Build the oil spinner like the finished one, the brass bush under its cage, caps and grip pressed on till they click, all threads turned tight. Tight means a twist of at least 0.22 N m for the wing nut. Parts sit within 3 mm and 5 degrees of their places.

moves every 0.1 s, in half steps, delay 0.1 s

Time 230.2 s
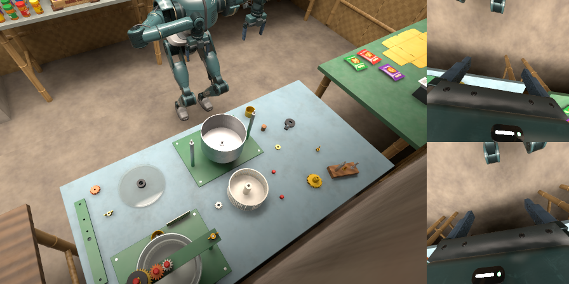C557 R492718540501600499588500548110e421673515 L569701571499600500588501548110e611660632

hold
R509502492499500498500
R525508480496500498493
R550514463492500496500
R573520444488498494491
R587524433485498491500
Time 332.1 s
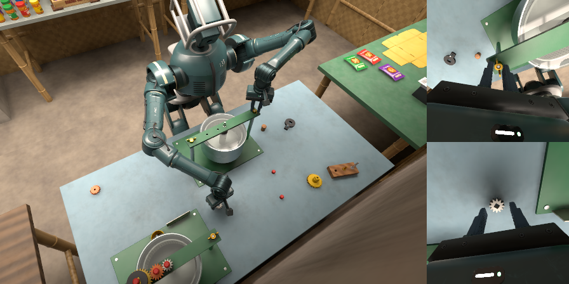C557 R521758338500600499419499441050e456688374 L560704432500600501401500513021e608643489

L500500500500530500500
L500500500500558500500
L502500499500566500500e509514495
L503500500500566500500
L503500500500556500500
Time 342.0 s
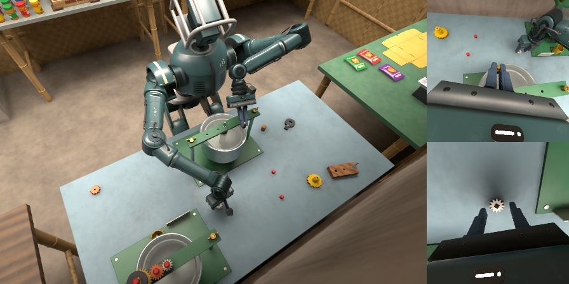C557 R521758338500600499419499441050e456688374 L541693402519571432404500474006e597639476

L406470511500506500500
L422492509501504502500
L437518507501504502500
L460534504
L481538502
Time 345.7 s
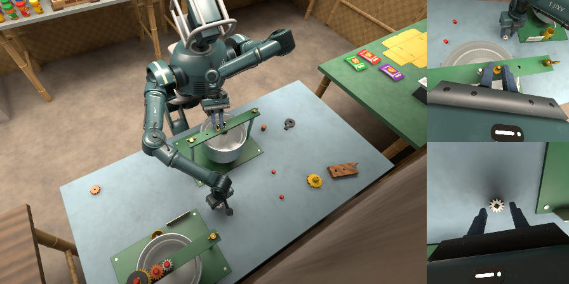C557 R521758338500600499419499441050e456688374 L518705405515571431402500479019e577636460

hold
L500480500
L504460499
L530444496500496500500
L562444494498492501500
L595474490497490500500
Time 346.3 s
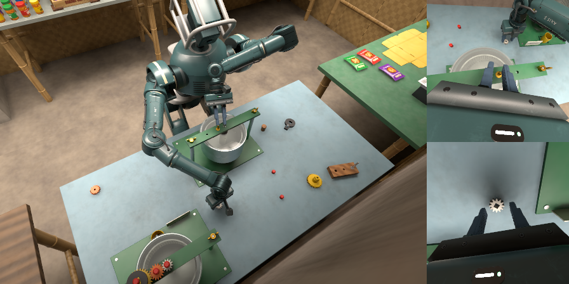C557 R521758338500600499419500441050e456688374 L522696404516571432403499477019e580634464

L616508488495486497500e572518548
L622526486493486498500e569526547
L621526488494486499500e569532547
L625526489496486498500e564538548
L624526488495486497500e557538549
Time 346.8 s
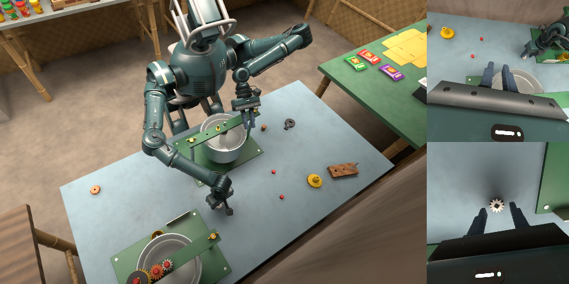C557 R521758338500600499419500441050e456688374 L555698400525568431406499465019e600640477

L624524488495484497500e552540548
L624524488495484497503e545540546
L624526488495486497500e539540546
L622524489495486497500e533538541
L622524489495484497500e529536536
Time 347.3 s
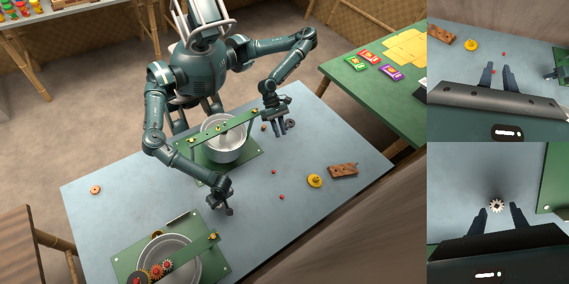C557 R521758338500600499419500441050e456688374 L589705397536563432412499453022e614651491

L624524488495484497500e524532532
L624524488495486497500e518532526
L624524488495486497500e515532519
L625524489495486497500e512530508
L625526489495486497500e510526502
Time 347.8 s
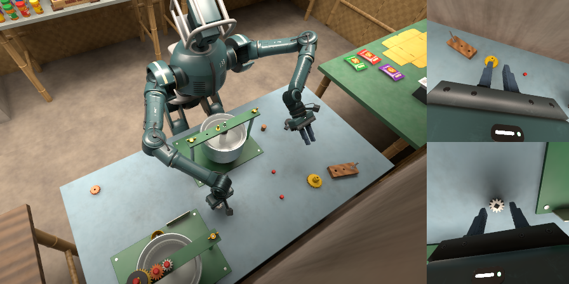C557 R521758338500600499419499441050e456688374 L624712393547559434419499441022e620661498

L624524488495484497500
L624524488496484495500
L621524488496486495500
L621524488496486495500e503538475
L621524488496486495500
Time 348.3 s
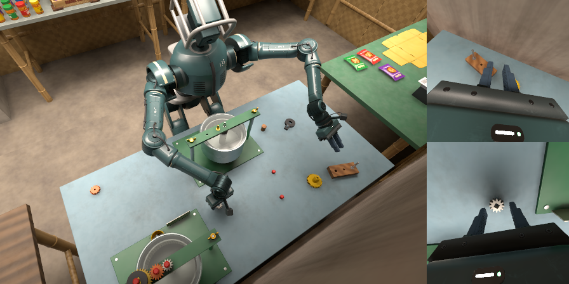C557 R521758338500600499419499441050e456688374 L659719389558554440428499430022e622669496

L618526487495486497500
L608532488495488497500
L589542490497490497500
L559550491497492497500
L531556493
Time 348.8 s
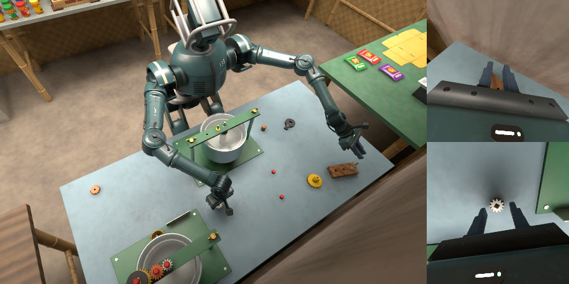C557 R521758338500600499419499441050e456688374 L688728387567550445437499422022e620680484

L509546495
L500530497
hold
L499502498
L499500498
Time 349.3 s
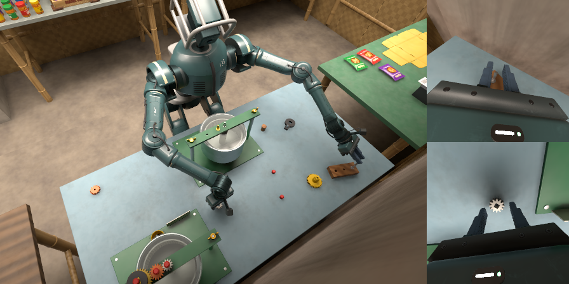C557 R521758338500600499419499441050e456688374 L691737386567550445438499422022e618688479

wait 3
L499508498500498500500
L497518500500498500497
L497528500
L500534500500500500495e494516487
L500536500
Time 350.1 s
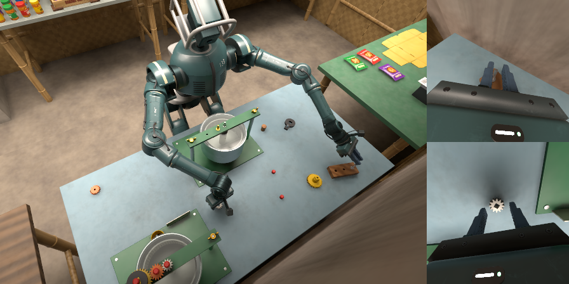C557 R521758338500600499419499441050e456688374 L690741386568550446438499421019e617690478

L500532500
L500522500
L500512500
hold
hold
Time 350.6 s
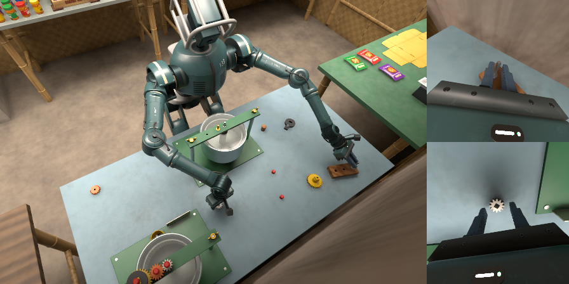C557 R521758338500600499419499441050e456688374 L690748386568550446438499421017e616694476

L500498500500500500483
hold
L501500502
hold
hold
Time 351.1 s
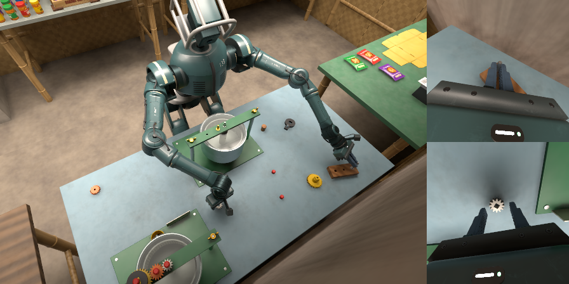C557 R521758338500600499419499441050e456688374 L690748386568550446438499421007e616694476

hold
L500480500
L496456501
L472432500500506500500
L443422500500512500500e523434554
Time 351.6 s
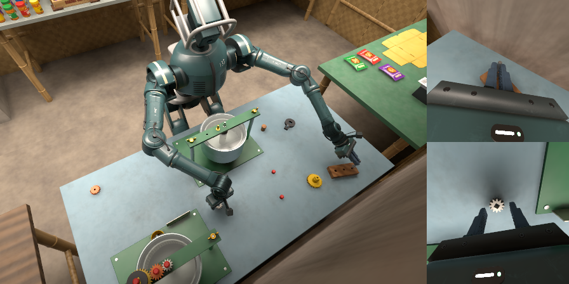C557 R521758338500600499419500441050e456688374 L689741386568550446438499422007e617691477

L412434502500520500500
L386454502500526500500
L380462501498526501500
L376462502500528503500e507468551
L373462502501528502500e504470543
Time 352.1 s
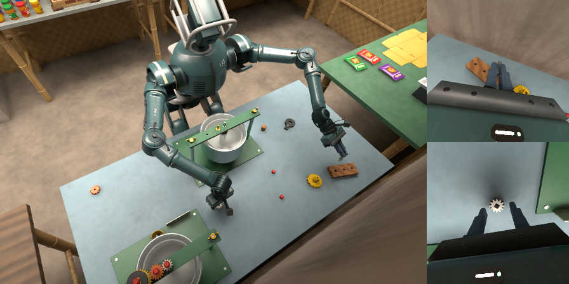C557 R521758338500600499419500441050e456688374 L662726387555550433423499436007e623678494

L373464502500528500500e502480532
L373464502500528500500e500480526
L374464503500528500500e499480521
L374464503500528500500e497480513
L377466504501528502500e495478504
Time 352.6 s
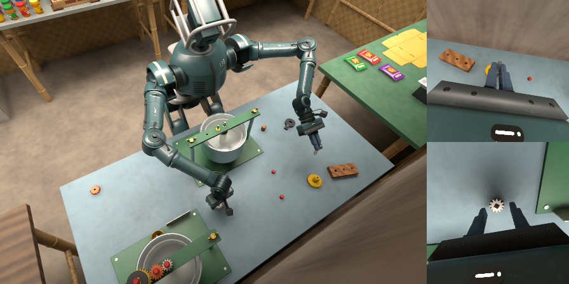C557 R521758338500600499419500441050e456688374 L628716389537550421409499458007e623672503

L373464502501528502500e493476495
L374464503500526500500e494474492
L376466505500526500500e492474486
L376464505500528500500e489472480
L379464505500528500500e487470474
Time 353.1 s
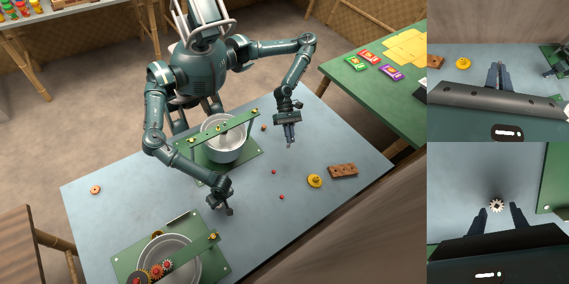C557 R521758338500600499419499441050e456688374 L593706390515550415402500482007e622665502

L377464507500528500500e483466470
L377464507501526502500e480464465
L377462507501526502500e476464460
L380464507500526500500e472462459
L378464508498528501500e465460456
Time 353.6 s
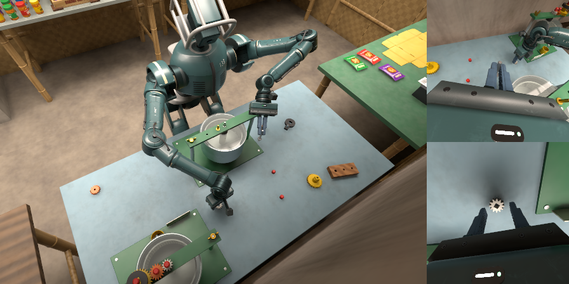C557 R521758338500600499419499441050e456688374 L559696392493551414400500508007e616655493

L378464508498528501500e461462454
L378464508500526500500e457462453
L385466507500524500500e455464454
L394468506500524500500e455468459
L405472507500522500500e458474464
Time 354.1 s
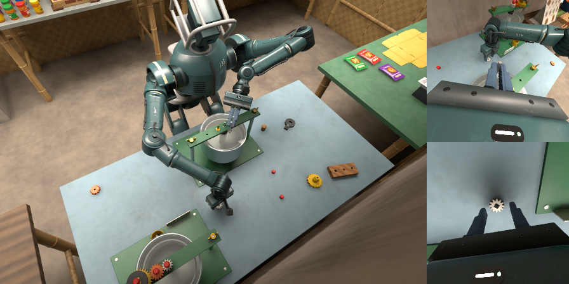C557 R521758338500600499419499441050e456688374 L526687395473551418405500532007e605644480

L415478506500520500500e461480467
L430496505498516501500e468492467
L447516504498512501500
L468530502500508500500
L486536501500504500500
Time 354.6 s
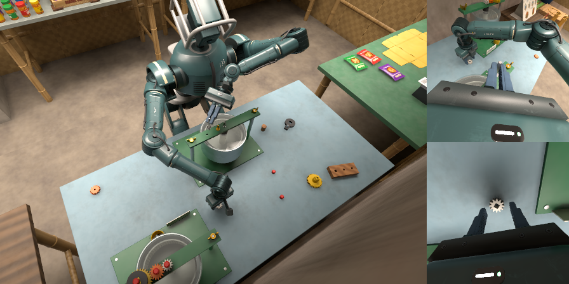C557 R521758338500600499419499441050e456688374 L506686397460550423411500546007e595641471

L496530501
L498520501
hold
hold
hold
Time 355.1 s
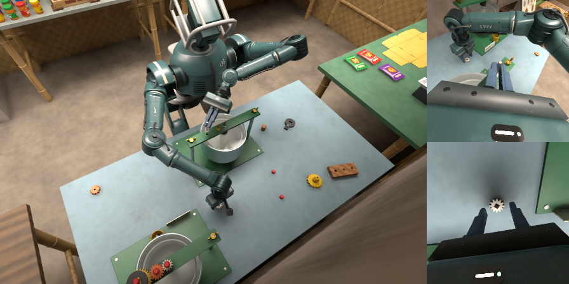C557 R521758338500600499419499441050e456688374 L505692397460551424411500547007e595645466

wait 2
L501502502
L501508502e498496501
L501512502502500499500e497498500
L501512502
L503510503502500499500
L501510502
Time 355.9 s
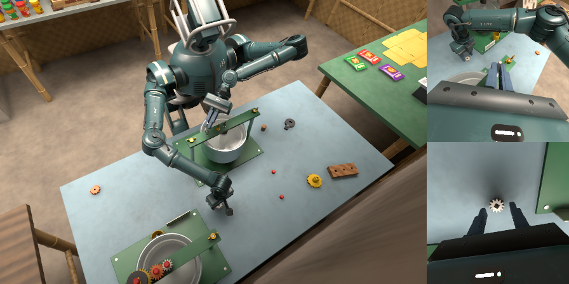C557 R521758338500600499419499441050e456688374 L505694397460551424411500547007e595645466

L500512500
L500512500
L500512500
L500510500
L500510500
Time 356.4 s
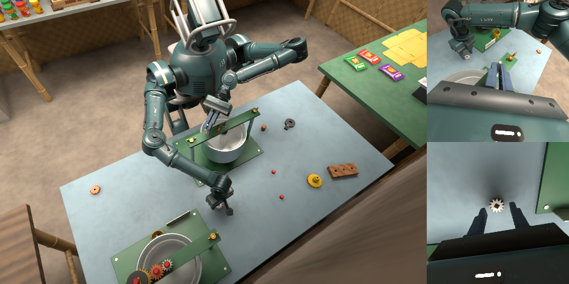C557 R521758338500600499419499441050e456688374 L506697397460552424411500547007e595648464

L500510500
L500510500
hold
hold
L500500500500500500500
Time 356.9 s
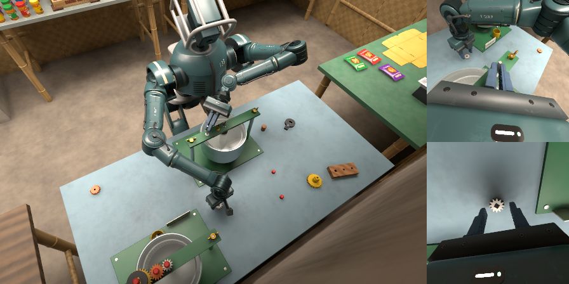C557 R521758338500600499419499441050e456688374 L506699397460551424411500546007e596650463

hold
hold
hold
L500500500500500500512
hold
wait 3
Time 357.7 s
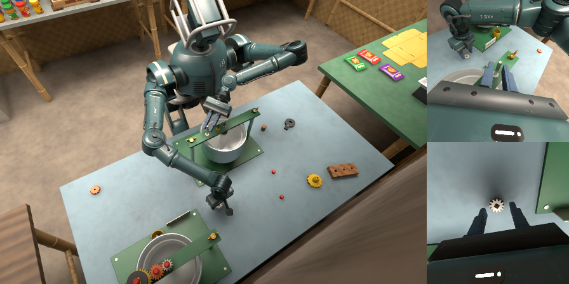C557 R521758338500600499419499441050e456688374 L506699397460551424411500546019e596650463

hold
R503508500
R504518502500498500493
R503524500
R500522500
R500516500
R500508500
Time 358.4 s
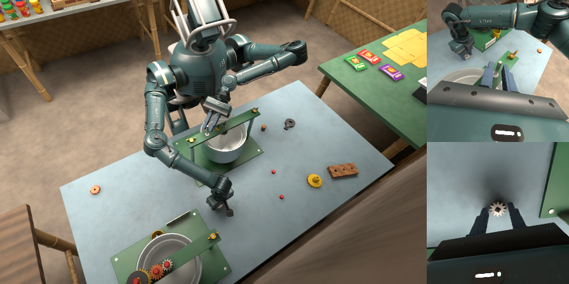C557 R521762339500600499420500440043e457691374 L506699397460551424411500546019e596650463

R500504500
hold
hold
R500500500500500500460
R500500500500500500460
R500500500500500500462
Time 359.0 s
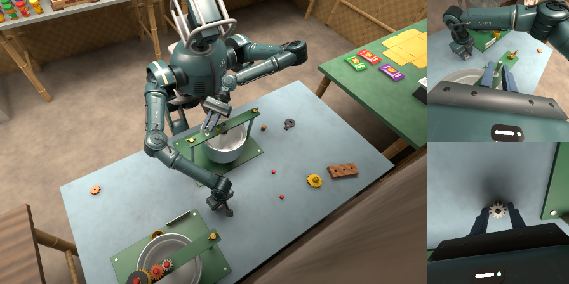C557 R521763339500600499420499440038e457691375 L506699397460551424411500546019e596650463

hold
hold
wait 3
L500480500502500499500
L504458499
L526438494503496497500
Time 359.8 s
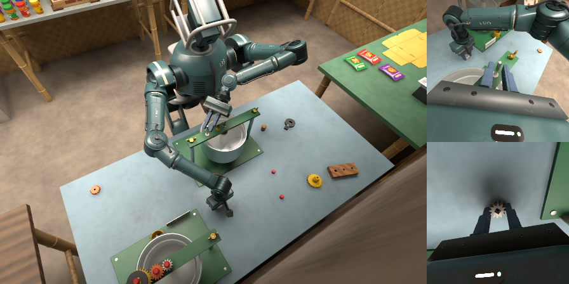C557 R521763339500600499420499440032e457691374 L506697397460552424411500547019e596648464

R500498500 L552438489506492498504e510454561
R500480500 L583478482507488497500e527482556
R500454500 L606526476510486497506e541514541
R502422499 L618548474512484496500e545528533
R501398502 L619552476512484496500e539530530
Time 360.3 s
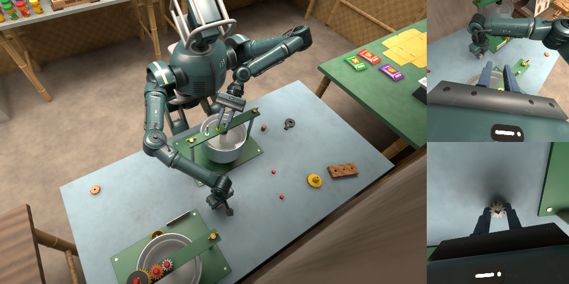C557 R521758338500600499420499440032e456689374 L523689393468557424408500539025e601642477

R500384510500498500500 L619552476512484496500
R500384523500494500500 L616550476512484496505
R502390547500486500500 L621552475513482494500
R504406572501480502500 L619552476513484497500e520526515
R505420589503476500500 L616550476513484497500
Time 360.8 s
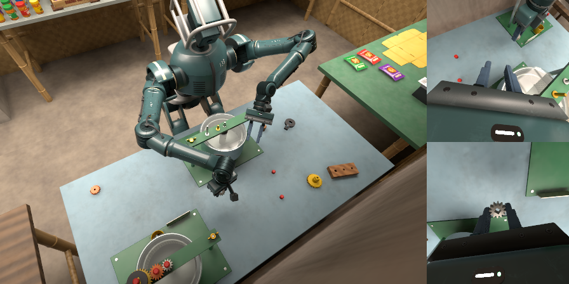C557 R522728344501600498423499436032e452675375 L556703386482567428403500524030e611652484

R506432600503472500500 L616550476513482497505
R506438606501470502500 L618550477513482497500
R504440607501470502500 L619550476512484498500
R505440609502472499500e503464510 L619550476512484498500
R507442605503472500500e510460512 L616550478513484497505
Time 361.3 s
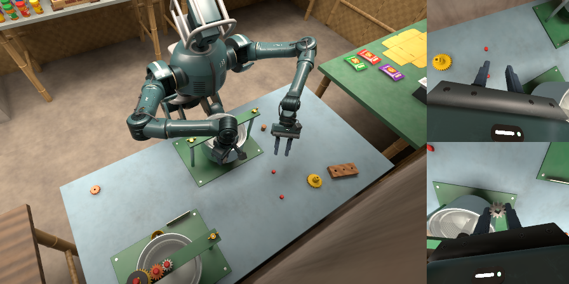C557 R523708372500600499442499418032e448665377 L589717379493575435400499509035e616661485

R506444600501472502500 L618550477512484498500
R506448593501474502500 L618548477513484500500
R505452583503476500500 L619550476513482500500
R505460573503480500500 L614552475512482498504
R505482563500482500500 L597558481510486500500
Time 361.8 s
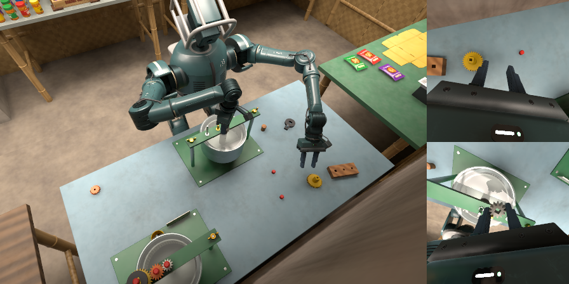C557 R525693398500600499465499407032e453655381 L622731372503583444400499493040e616672477

R503504552500486500500 L577564484508490501500
R502522534502492499500 L545560489504494499500
R501532514502496499500 L513546494
R500528503 L502522499
R500520500
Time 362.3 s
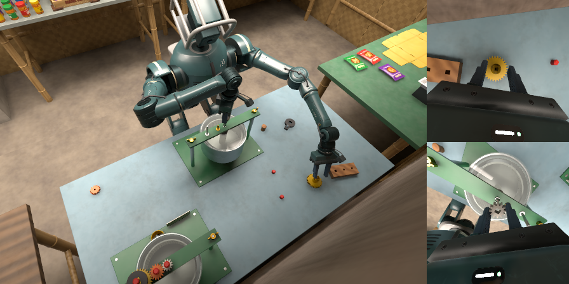C557 R526695410501600499475500403032e457654381 L639747369506586450401499485044e610686466

R500510500
hold
hold
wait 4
R500502500
R500508500
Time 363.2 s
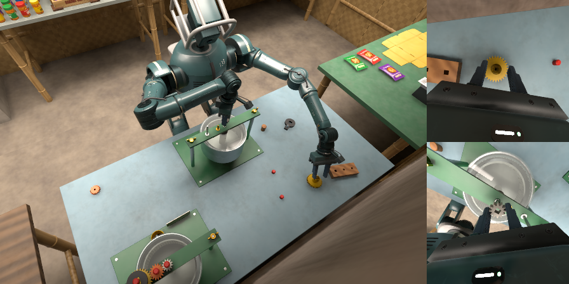C557 R526698410501600500475500403032e457656381 L639747369507586449401499485044e611686466

R500512500500500503500
R498512501
R498510501
R500510500
R500512500
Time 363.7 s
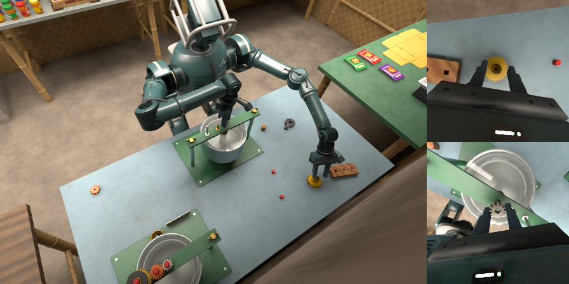C557 R525701410499600499475499403032e457657380 L639747369507586449401499485044e611686466

R500512500
R500510500
R500510500
R500512500
R500512500
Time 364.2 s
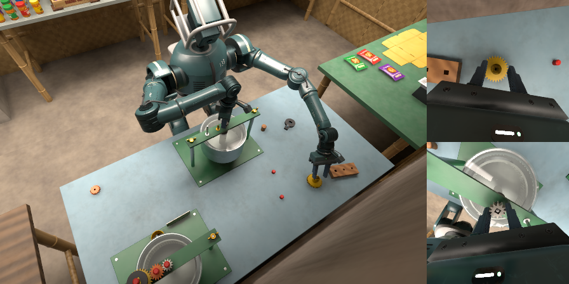C557 R525704410499600499475499403032e457658380 L639747369507586449401499485044e611686466

R500510500
R500510500
R500512500
R499510498
R499506498
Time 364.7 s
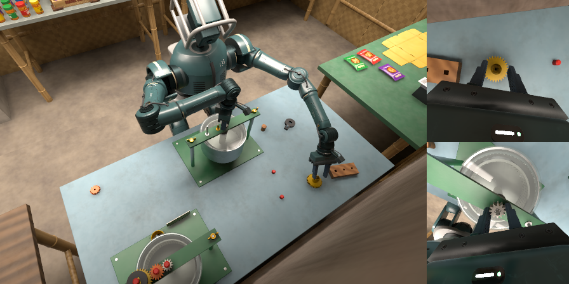C557 R526707410500600499475499403032e457659379 L639747369507586449401499485044e611686466

R500504500
hold
hold
R500500500
hold
hold
L500500500
R500500500500500500512
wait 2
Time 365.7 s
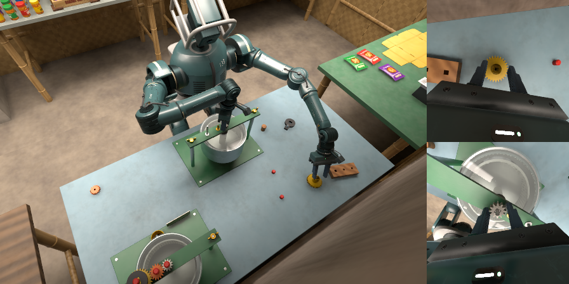C557 R526707410499600499475499403042e457660379 L639747369507586449401499485044e611686466

hold
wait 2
R500480500
R499454498
R492422496
R477404493500498500500
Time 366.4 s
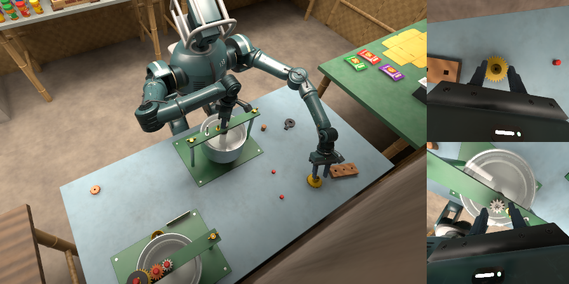C557 R525700410499600499475499403044e457658380 L639748369507586449401499485044e611686466

R440428476500496500500e433466513
R406472463500494500503e393488507
R388510457500492500500e379526500 L499500498
R387536458501492502504e380550501
R389546458501494502500
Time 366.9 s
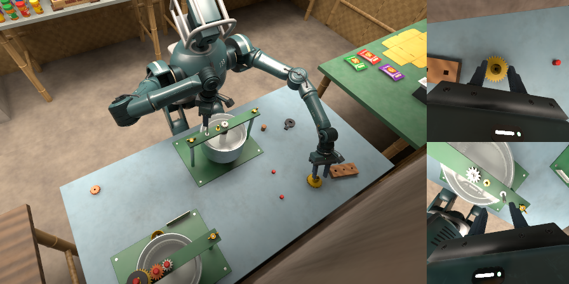C557 R503690402500600500480500402048e436654382 L639748369507586449401499485044e610686466

R387546458498494501500
R389544458498492501500
R389544458501492502503
R389546458501492502500
R388546457498492501500
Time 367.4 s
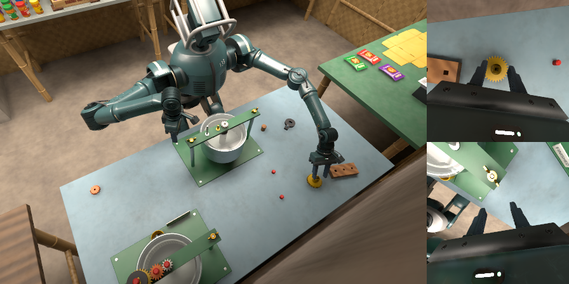C557 R472702390500600500487500401051e404672391 L639748369507586449401499485044e610686466

R388544457498494501500
R388544457500494500500
R390544455500492500500
R390544455500492503504e457538578
R390544455500494503500e469536566
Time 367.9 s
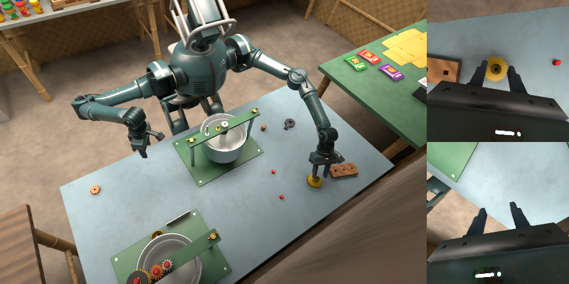C557 R441715378500600500494500400051e382687414 L639748369507586449401499485044e610686466

R388544454500494500503e471516567
R388544454500492500500e476494560
R386544453498492501500
R386544453497492503500
R391544454498492501500
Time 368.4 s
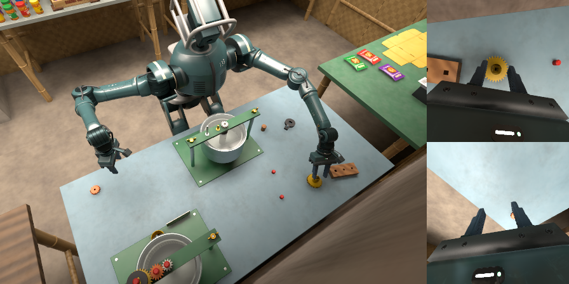C557 R409727367500600500501500400057e376690431 L639748369507586449401499485044e610686466

R394548454498494501500
R398556456497494500503e502502493
R417570464e502504490
R441580471498496501500e504502486
R465578482
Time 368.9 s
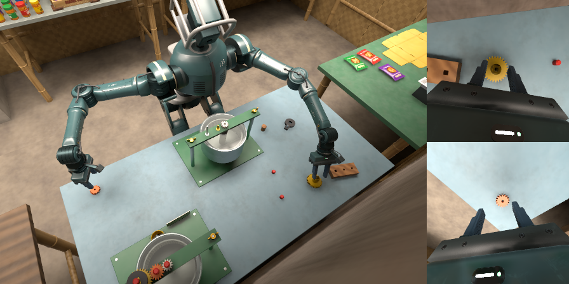C557 R382744357500600500506500400060e375690433 L639748369507586449401499485044e610686466

R484568490
R495550494
R499532496
hold
R500504500
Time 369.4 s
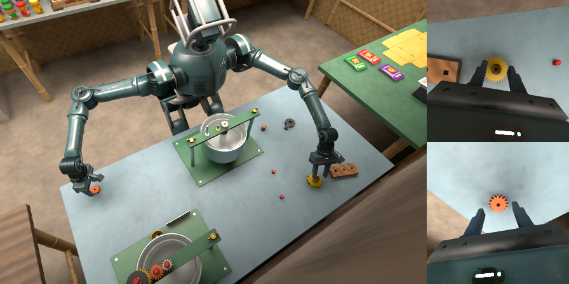C557 R379758355499600500508500400060e376690430 L639748369507586449401499485044e610686466

hold
hold
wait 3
R502510499
R503520497499498498493
R503524497
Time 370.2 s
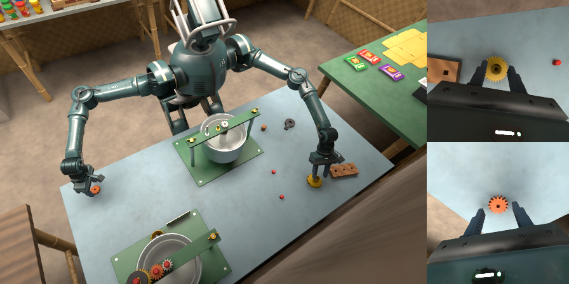C557 R379760355499600499508499400060e376690429 L639748369507586449401499485044e610686466

R502522499500500500500
R500514500
R499508498
R500504500
hold
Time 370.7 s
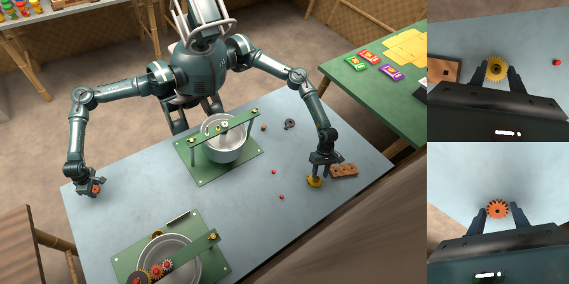C557 R379764354499600499508499400053e376689428 L639748369507586449401499485044e610686466

R500500500500500500460
R500500500500500500460
R500500500500500500460
R500500500500500500490
R500500500500500500490
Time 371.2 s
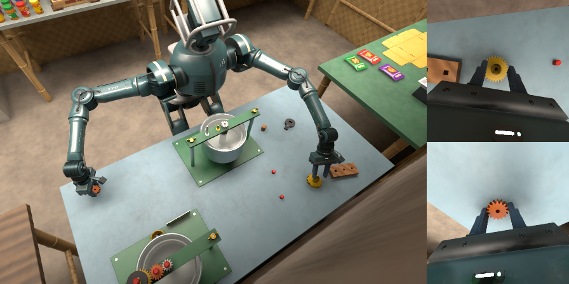C557 R379764354499600499508499400043e376689428 L639748369507586449401499485044e610686466

R500500500500500500490
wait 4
R500478500
R504452502e496504514
R519424508e493504521
R540404514e495506519
R564408525
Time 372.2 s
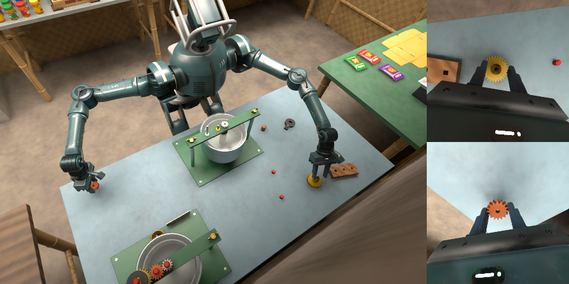C557 R382751356499600499508499400043e376690431 L639748369507586449401499485044e610687466

R588424532500498500500
R601440539
R608448542503498500500e502504490
R611450542
R612450541502498499500
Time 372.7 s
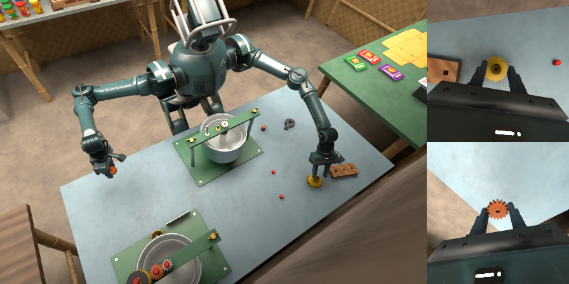C557 R408732365499600499509499400043e375690433 L639748369507586449401499485044e610686466

R611450542
R612450543502498499500
R611450542
R612450541
R612450541502498499500
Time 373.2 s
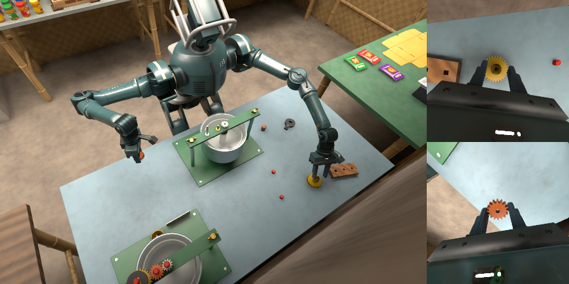C557 R438718376499600498511499401043e379687420 L639748369507586449401499485044e610686466

R611450542
R611450542502498499500
R609450540e586456413
R612448541502498499500e597446420
R611448539e604442432
